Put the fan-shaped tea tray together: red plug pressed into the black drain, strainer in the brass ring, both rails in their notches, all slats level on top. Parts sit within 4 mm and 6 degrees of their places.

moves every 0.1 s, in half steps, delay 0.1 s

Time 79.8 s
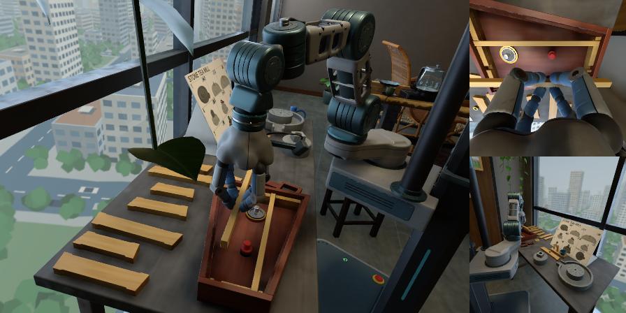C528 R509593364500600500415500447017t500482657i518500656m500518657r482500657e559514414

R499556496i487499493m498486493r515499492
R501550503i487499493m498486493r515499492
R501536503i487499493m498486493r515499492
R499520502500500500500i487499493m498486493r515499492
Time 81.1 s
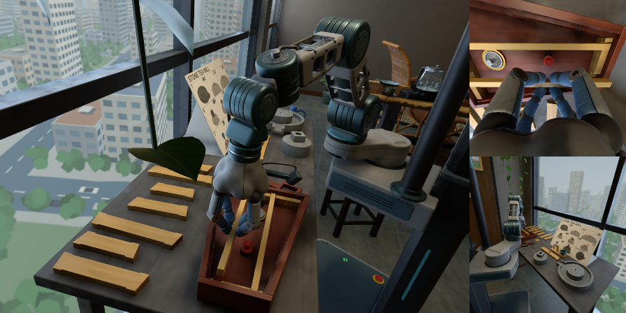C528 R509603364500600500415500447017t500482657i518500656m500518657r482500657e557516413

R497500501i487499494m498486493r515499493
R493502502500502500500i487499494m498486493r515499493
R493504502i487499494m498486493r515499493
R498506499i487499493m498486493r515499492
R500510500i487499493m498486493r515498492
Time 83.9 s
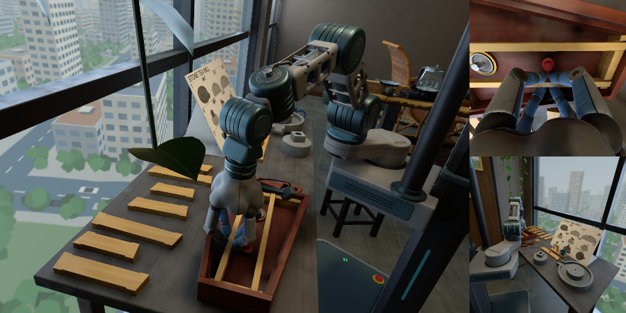C528 R508612364500600500415500448018t500482658i519500656m500519657r481500657e555519411

Rt500496500i504500500m500504500r496500500
Rt500496500i504500500m500504500r496500500
hold
Rt500497500r497500500
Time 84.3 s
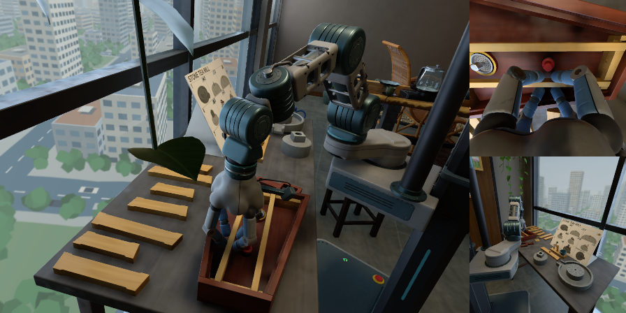C528 R508612364500600500415500448028t500476658i524500656m500523657r476500657e555519411

Ri500500501m500501500
Ri500500501m500501500
hold
Ri501500500
Ri501500500
Rm500501500
R500486500
R500462500
R501432503500502500500t500488500i512500500m500512500r488500500
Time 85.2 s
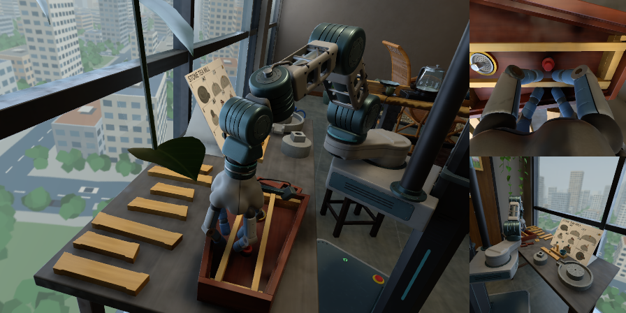C528 R508609364500600500415500448031t500475658i525500657m500525657r475500658e556518412

R500408506t500481500i520500500m500520500r481500500
R502402524500514500500i518500500m500518500r482500500
R507414558500534500500
R510442595500558500500
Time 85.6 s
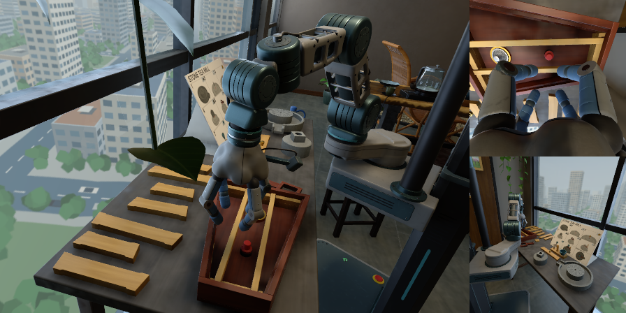C528 R509592367500600499411499455065t500458658i542500657m500542657r459500658e560511419

R512474624501576498500t500499500
R515494640501584498500
R515500646501588498500
R516498648501590498500
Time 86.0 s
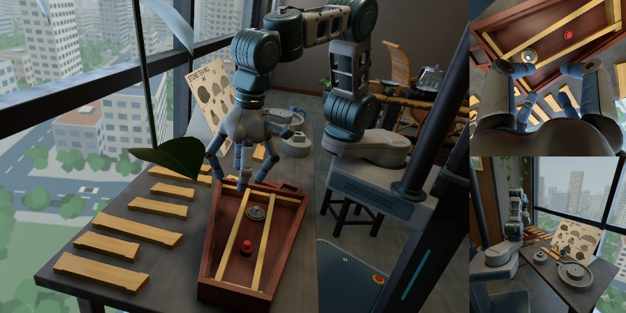C528 R511586394499600499400499509069t500456658i544500657m500544657r456500658e569501438

R515500646501590498500
R515500646503588499500
R515500646503588499500
R515500646501588498500
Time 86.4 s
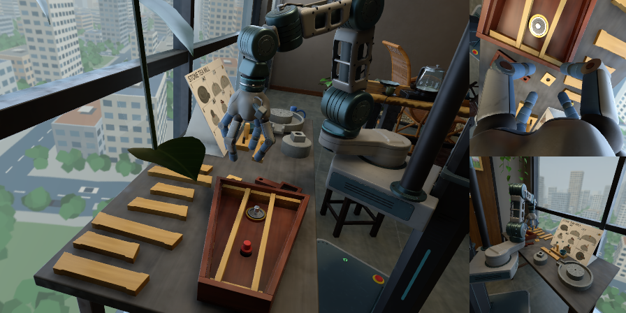C528 R514586425499600500427500568069t500456658i544500657m500544657r456500658e578497454

R515500646501588498500
R516500644501588498500
R516498644503588499500
R514498643502588501500
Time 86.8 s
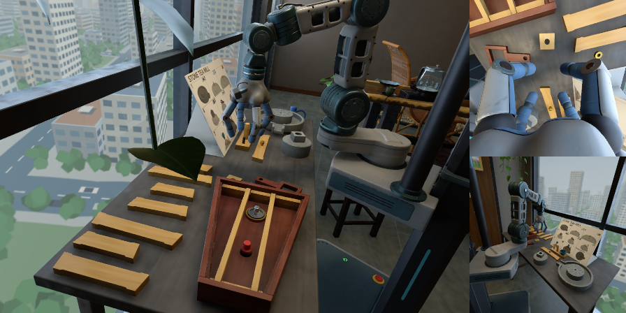C528 R517586460500600500492500600069t500456658i544500657m500544657r456500658e585496463

R513500639502586501500
R513500617501572498500
R508500584501550498500
R504500546502528501500
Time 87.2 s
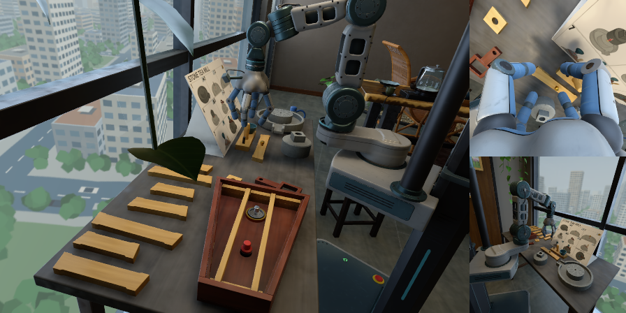C528 R520586485500600499543501590069t500456658i544500657m500544657r456500658e585496469

R502500518502512501500
hold
hold
hold
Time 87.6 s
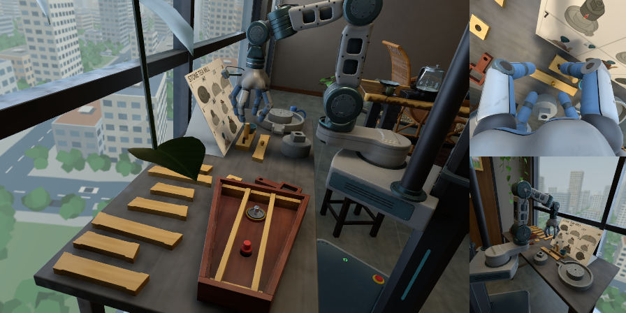C528 R520586487500600500549500587069t500456658i544500657m500544657r456500658e585496470

hold
R500500500
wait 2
B498500496
B491500486
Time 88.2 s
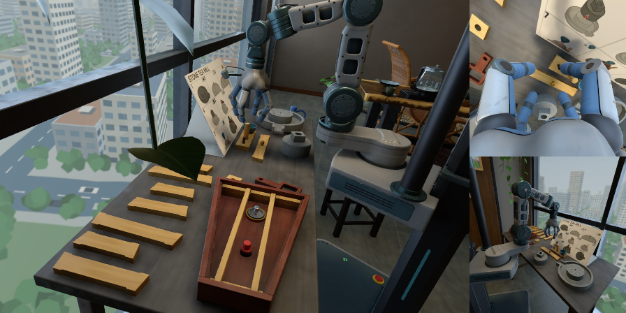C528 R520586487500600500548500588069t500456658i544500657m500544657r456500658e586496470

B481500471
R504498501 B472501456
B465502443
B459503435
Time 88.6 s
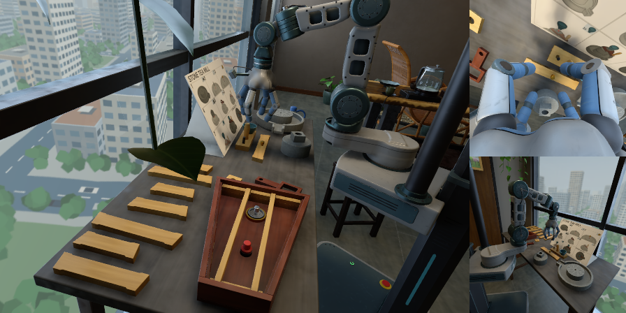C528 R534586494500600500559500581069t500456658i544500657m500544657r456500658e597496469

B455503431
B454503431
R500500500 B456503432
B459503436
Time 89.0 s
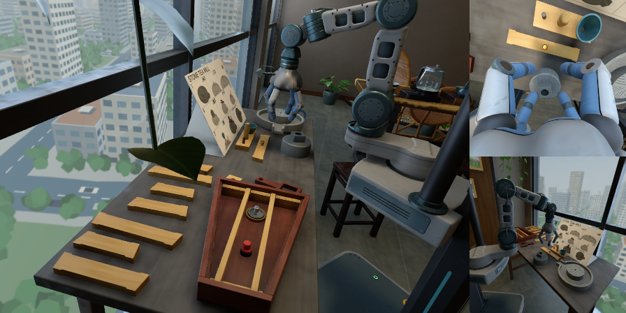C528 R556586501500600500573500569069t500456658i544500657m500544657r456500658e615496463

B463502444
B470501457
R498500499 B479501470
B489501483
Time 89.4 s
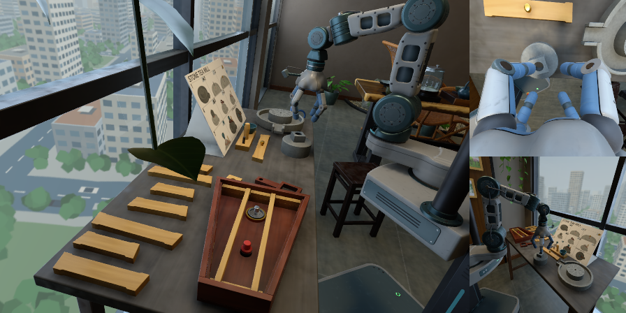C528 R576586503500600500583500556069t500456658i544500657m500544657r456500658e627496457

R498500499 B495500498
B492500514
B482500530
R499498496 B472499545
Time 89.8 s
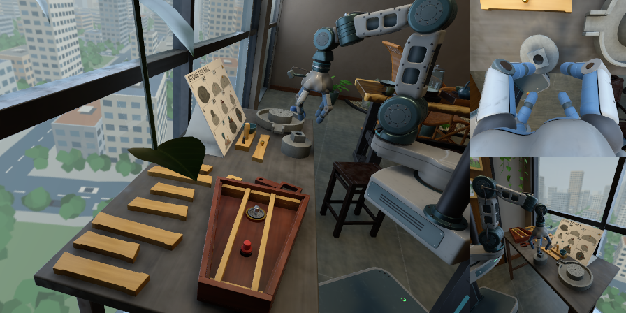C528 R576587499500600500582500557069t500456658i544500657m500544657r456500658e627496452

B465499558
R499500497 B459498566
B455497571
R501498496 B454497574
